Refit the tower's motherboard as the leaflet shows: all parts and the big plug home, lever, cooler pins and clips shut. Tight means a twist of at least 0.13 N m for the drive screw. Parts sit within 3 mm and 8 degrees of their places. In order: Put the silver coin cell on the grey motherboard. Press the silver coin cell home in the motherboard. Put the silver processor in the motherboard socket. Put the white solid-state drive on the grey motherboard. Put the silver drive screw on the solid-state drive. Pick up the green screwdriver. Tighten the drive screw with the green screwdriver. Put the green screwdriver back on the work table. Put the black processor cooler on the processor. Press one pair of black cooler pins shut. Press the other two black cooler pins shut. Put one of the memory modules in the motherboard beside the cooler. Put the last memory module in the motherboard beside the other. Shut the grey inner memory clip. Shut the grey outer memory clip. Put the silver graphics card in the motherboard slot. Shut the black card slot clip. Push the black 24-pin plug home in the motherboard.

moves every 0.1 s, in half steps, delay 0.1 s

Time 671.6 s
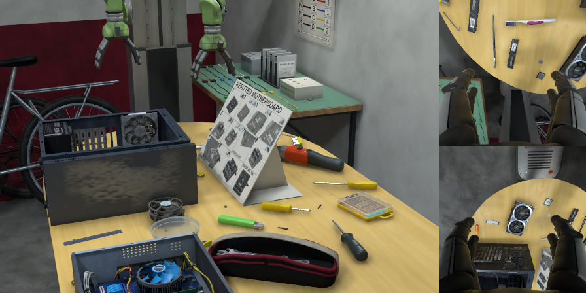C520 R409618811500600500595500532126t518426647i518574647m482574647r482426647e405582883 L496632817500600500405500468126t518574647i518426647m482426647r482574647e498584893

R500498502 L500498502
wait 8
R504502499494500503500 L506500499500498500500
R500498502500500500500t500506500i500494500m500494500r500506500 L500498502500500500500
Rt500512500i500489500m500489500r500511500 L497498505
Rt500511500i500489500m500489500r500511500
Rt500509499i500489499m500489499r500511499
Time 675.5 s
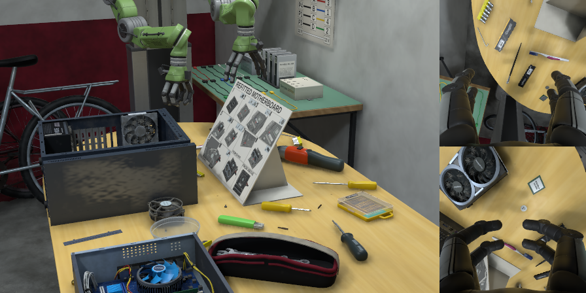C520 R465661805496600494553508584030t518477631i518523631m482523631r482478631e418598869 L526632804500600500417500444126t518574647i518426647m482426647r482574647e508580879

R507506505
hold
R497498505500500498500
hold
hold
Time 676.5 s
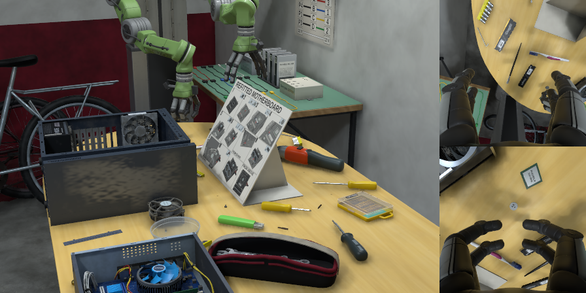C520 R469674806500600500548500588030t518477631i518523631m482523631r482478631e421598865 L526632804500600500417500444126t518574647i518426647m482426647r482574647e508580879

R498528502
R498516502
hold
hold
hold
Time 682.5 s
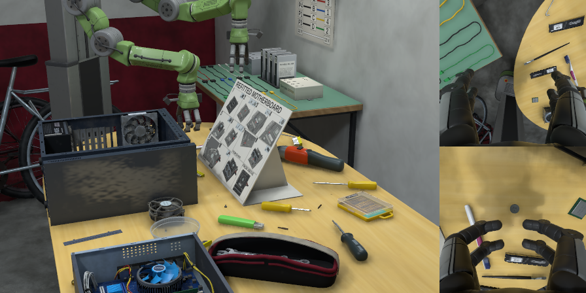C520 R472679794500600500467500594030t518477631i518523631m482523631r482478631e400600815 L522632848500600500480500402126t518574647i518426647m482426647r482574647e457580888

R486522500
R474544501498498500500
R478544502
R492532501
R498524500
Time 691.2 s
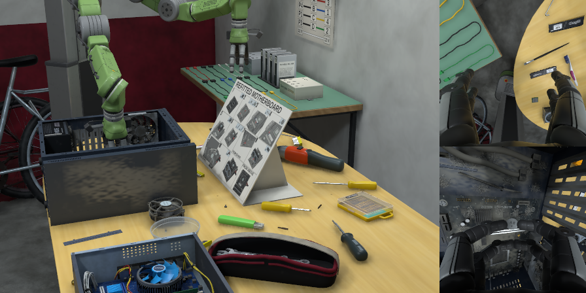C520 R416675719492595530465469588014t518485631i518514631m482507630r482495630e398581765 L522632848500600500480500402126t518574647i518426647m482426647r482574647e457580888

R500524536498498498500
R499520531
R498516523500500500500
R498514514
R498512511
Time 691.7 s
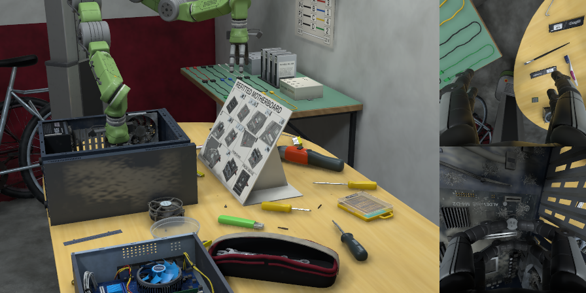C520 R416681727492595530464469588014t518485631i518515631m482507630r482495630e397588773 L522632848500600500480500402126t518574647i518426647m482426647r482574647e457580888

hold
hold
hold
Rt500503498i500496498m500496498r500504498
Rt500500501i500499500m500499500r500501500
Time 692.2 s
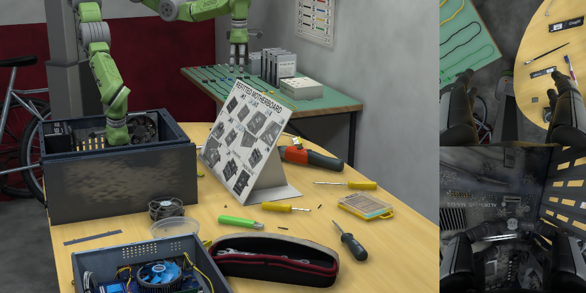C520 R416682727492595530464469588014t518485630i518515631m482507630r482495630e397588774 L522632848500600500480500402126t518574647i518426647m482426647r482574647e457580888

Rt500499500i500501500m500501500r500499500
Rt500498500i500502500m500502500r500498500
Rt500497500i500503499m500502499r500498499
Rt500496501i500504500m500503500r500497500
Rt500493501i500505500m500509500r500490500
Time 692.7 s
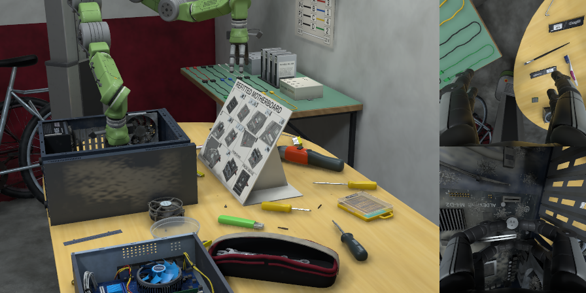C520 R416682727492595530464469588017t518484630i518517631m482509630r482493630e397588774 L522632848500600500480500402126t518574647i518426647m482426647r482574647e457580888

Rt500493501i500502500r500489500
Rt500494502i500499500
Rt500499501m500503500
hold
Rt500501500
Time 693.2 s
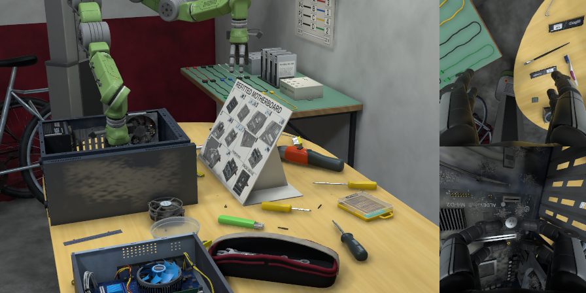C520 R416682727492595530464469588025t518478631i518519631m482518631r482482630e397588774 L522632848500600500480500402126t518574647i518426647m482426647r482574647e457580888

R500498500498500498500
R502492498493500495500t500501500
R503490495486500490500
R503494495479502485500t500502500
R503502495475502486500t500502500
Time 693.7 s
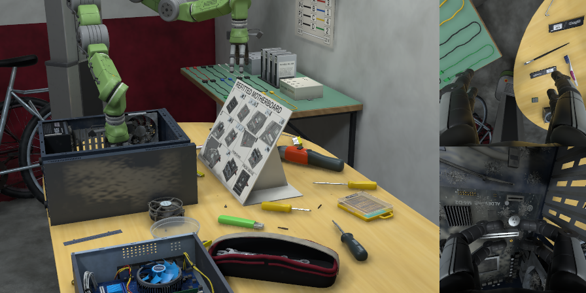C520 R417681726497597522463478590023t518479631i518518631m482518631r482482630e395591778 L522632848500600500480500402126t518574647i518426647m482426647r482574647e457580888

R503508495478502488500
R503510495486500490500
R502506498493500495500
hold
hold
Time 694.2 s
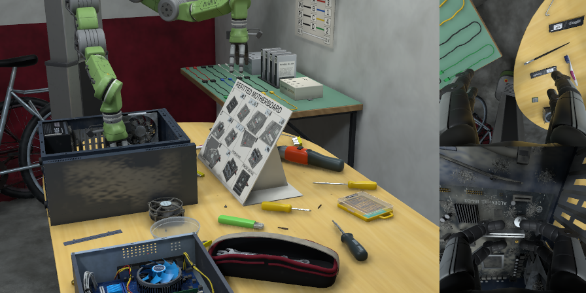C520 R418683724505600509462494592021t518481631i518518631m482519631r482482630e391596788 L522632848500600500480500402126t518574647i518426647m482426647r482574647e457580888

hold
R500504502
R501508504
R501510504
R501510504i500500501
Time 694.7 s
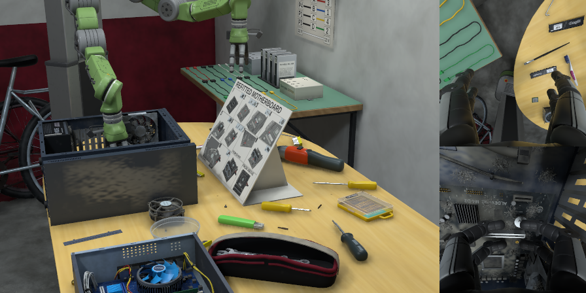C520 R418683724505600508462494592021t518481631i518519629m482518630r482482630e391596788 L522632848500600500480500402126t518574647i518426647m482426647r482574647e457580888

hold
R501510504
R501512504i500500503
Rm500500501
Ri500500504
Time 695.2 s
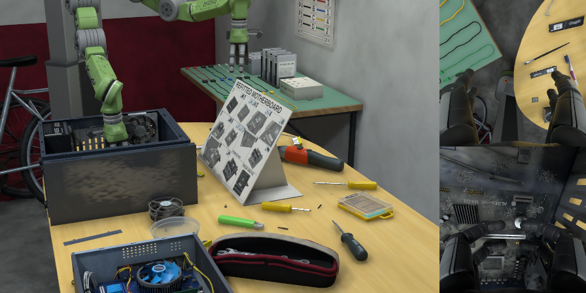C520 R418683724505600508463494593022t518482630i518519628m482518630r482482630e391596787 L522632848500600500480500402126t518574647i518426647m482426647r482574647e457580888

hold
hold
Ri500500505
R501512504
Ri500500505
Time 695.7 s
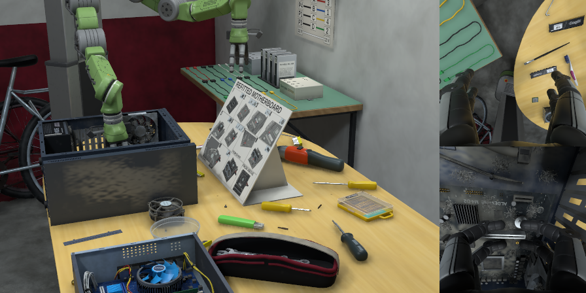C520 R418683724505600508463494593022t518482630i518519629m482518631r482482630e391596787 L522632848500600500480500402126t518574647i518426647m482426647r482574647e457580888

Ri500499505
hold
Ri500499505m500500499
R501512504i500499505
Ri500499506
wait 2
R501492496502498498500t500494500i500506506m500507500r500494500
R502474489502494498500t500489500i500514505m500515500r500488500
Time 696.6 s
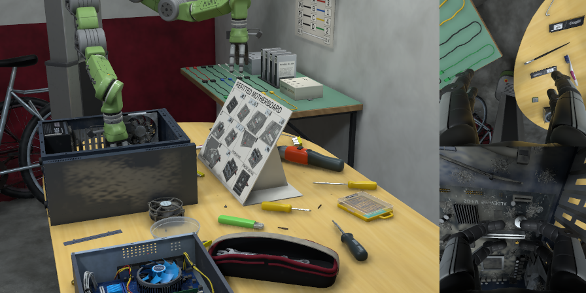C520 R418683724504600508463494593021t518481631i518519630m482518630r482482630e391596787 L522632848500600500480500402126t518574647i518426647m482426647r482574647e457580888

R503464483502490498500t500488501i500518502m500517500r500488500
R503458481500488498500i500509497m500509500
R505454481500484498500t500497501i500502496m500502500
R509448482502478500500i500498496m500498500
R517438479502468500500t500501499i500498498
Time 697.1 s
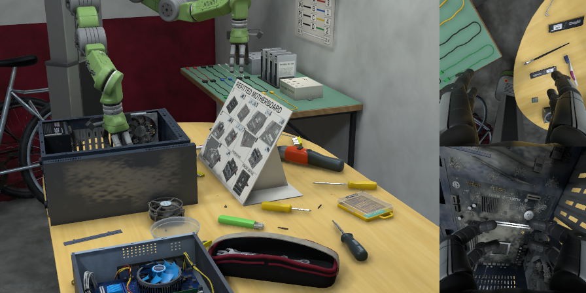C520 R419673718505599509452494587048t518468632i518532632m482533630r482469631e391594785 L522632848500600500480500402126t518574647i518426647m482426647r482574647e457580888

R523428478502458498500
R530418485501448496500t500500499
R539416501501442496500
R546420531499440496500
R551426560497440496500
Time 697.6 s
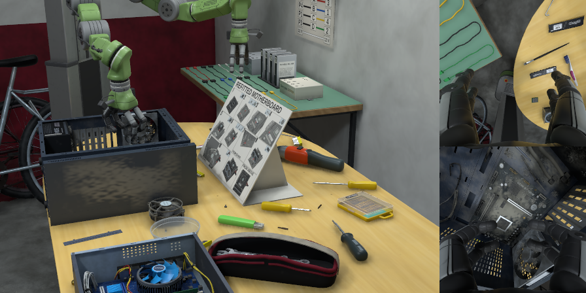C520 R426654715503599511421495561046t518469631i518531631m482531630r482469631e396587780 L522632848500600500480500402126t518574647i518426647m482426647r482574647e457580888

R556438586495440497500
R556450602495440497500
R554468610498442498500
R551482617498444500500
R547496620498442500500
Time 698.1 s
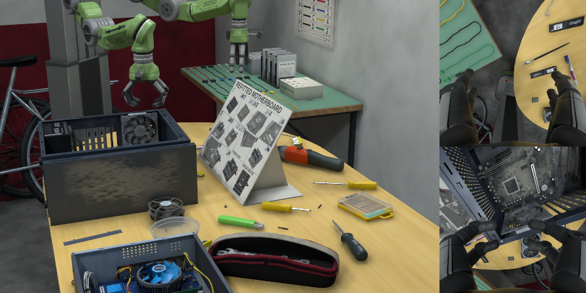C520 R442639740500600507400500504046t518469631i518531631m482531630r482469631e397587795 L522632848500600500480500402126t518574647i518426647m482426647r482574647e457580888

R541508621498440500500
R535518622500440500500
R532526622500440502500
R523536622502440502500
R515544621502440500500
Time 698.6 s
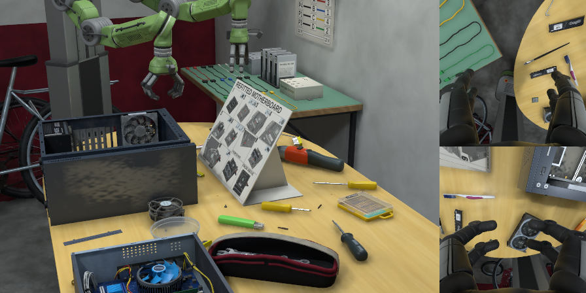C520 R453642772496600503413498450046t518469631i518531631m482531630r482469631e392590811 L522632848500600500480500402126t518574647i518426647m482426647r482574647e457580888

R507552619502442498500
R500556616504442497500
R491562613504442497500
R487564610501442496500
R481566603501446494500
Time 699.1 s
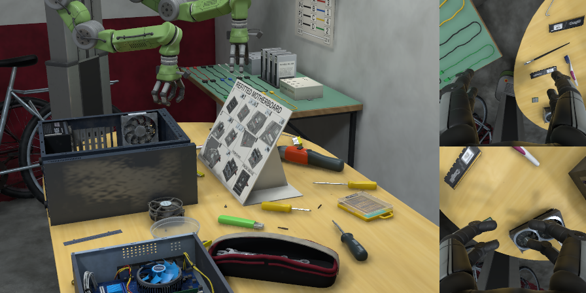C520 R454657803495600501453498412046t518469631i518531631m482531630r482469631e383594820 L522632848500600500480500402126t518574647i518426647m482426647r482574647e457580888

R479564591503452495500
R481560574503462495500
R484554558501472496500
R488546539501480496500
R492538524502486498500
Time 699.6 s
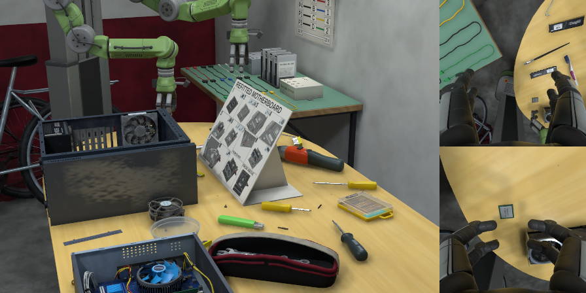C520 R450673824498600499489499401046t518469631i518531631m482531630r482469631e376597821 L522632848500600500480500402126t518574647i518426647m482426647r482574647e457580888

R493534516502492498500
R494528511502496498500
R497516505
hold
R498500500
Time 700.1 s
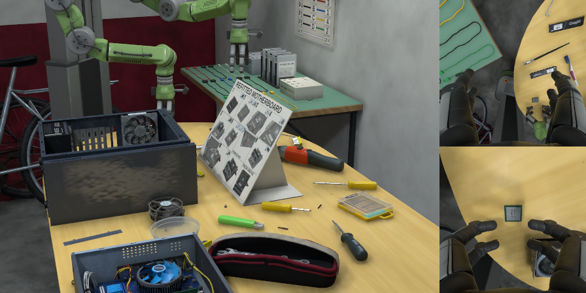C520 R450680827499600500495500400046t518469631i518531631m482531630r482469631e375599820 L522632848500600500480500402126t518574647i518426647m482426647r482574647e457580888

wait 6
R500500498
hold
R498500500
R498500500
hold
R498504500
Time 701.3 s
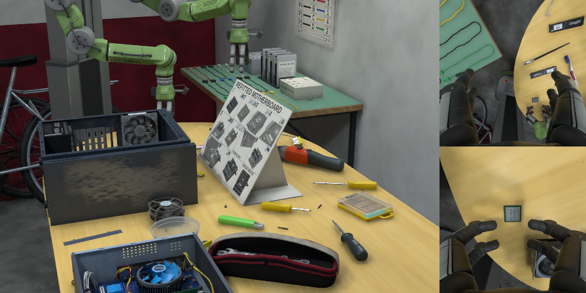C520 R450680826499600500495500400046t518469631i518531631m482531630r482469631e375599820 L522632848500600500480500402126t518574647i518426647m482426647r482574647e457580888

R498524500
R500542502500502498500
R500540502
R500530500
R498522500
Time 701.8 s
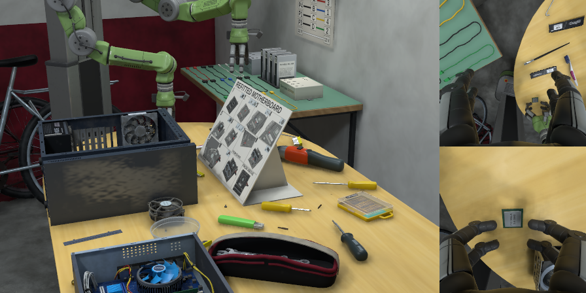C520 R450687826499600500494500400046t518469631i518531631m482531630r482469631e377600821 L522632848500600500480500402126t518574647i518426647m482426647r482574647e457580888

R498518500
R498510500
hold
hold
hold
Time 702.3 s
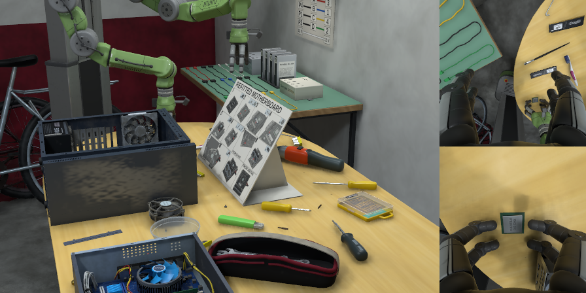C520 R450691826500600500494500400046t518469631i518531630m482531630r482469630e378601821 L522632848500600500480500402126t518574647i518426647m482426647r482574647e457580888

hold
Rt500504500i500495500m500495500r500505500
Rt500510500i500489500m500489500r500511500
Rt500512500i500488500m500488500r500512500
Rt500510500i500488500m500488500r500512500
Rt500498500i500499500m500499500r500501500
Rt500499498i500495497m500500499r500500499
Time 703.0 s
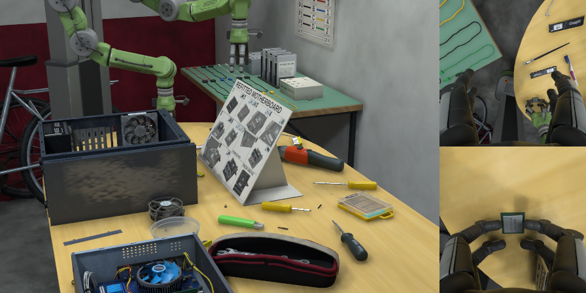C520 R450691826500600500494500400031t518477632i518524631m482520630r482480630e378601821 L522632848500600500480500402126t518574647i518426647m482426647r482574647e457580888

Rt500501496i500491495m500498497r500502497
Rt500504497i500491495m500494496r500506496
Ri500492497
Rt500509498i500489497m500494499r500506499
hold
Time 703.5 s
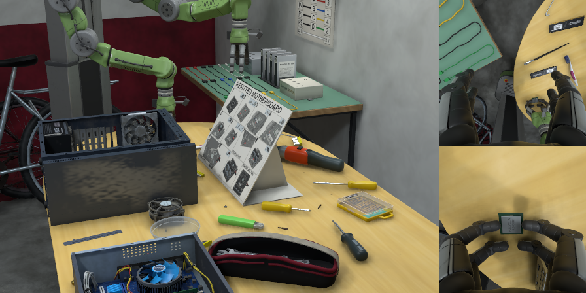C520 R450691826500600500494500400031t518475630i518522630m482514627r482486627e378601821 L522632848500600500480500402126t518574647i518426647m482426647r482574647e457580888

Ri500488496m500496500r500504500
hold
hold
R498498500
R498492500
R498486500
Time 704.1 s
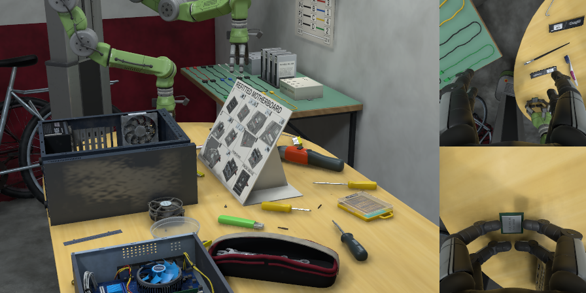C520 R450691826500600500494500400031t518476631i518522631m482510626r482490626e378601821 L522632848500600500480500402126t518574647i518426647m482426647r482574647e457580888

R499474494500502500500
R503458485500504500500
R509440470498510500500
R513422449498516502500
R517412432501520504500
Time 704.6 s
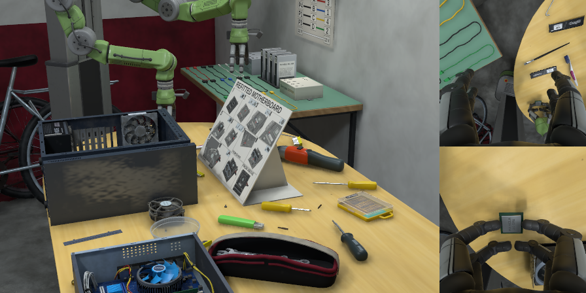C520 R451682823500600500490500401030t518475632i518522631m482510626r482490626e376599821 L522632848500600500480500402126t518574647i518426647m482426647r482574647e457580888

R518410420501524504500
R517414412499528504500
R514416408499528504500
R510420405498530502500
R503426400498530502500
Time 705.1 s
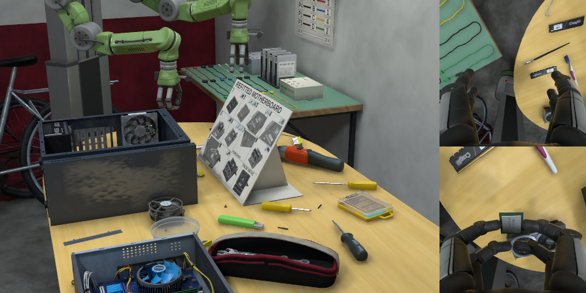C520 R455658801498600501468501405030t518475632i518522631m482510626r482490626e382595820 L522632848500600500480500402126t518574647i518426647m482426647r482574647e457580888

R494432395499532504500
R487440391498534502500
R478454388498534500500
R468466386498534500500
R458478386498534500500
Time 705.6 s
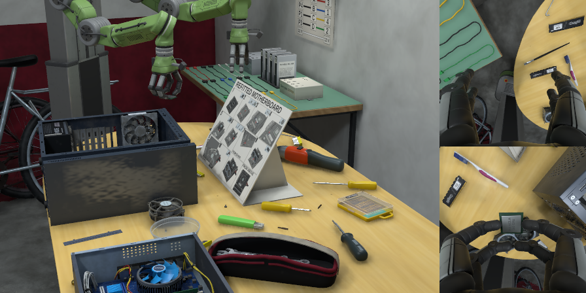C520 R454642775498600502443501418030t518475632i518522631m482510626r482490626e391590813 L522632848500600500480500402126t518574647i518426647m482426647r482574647e457580888

R449488385500534498500
R442498388500532498500
R436506391500532498500
R436514400502530498500
R439520409502528498500
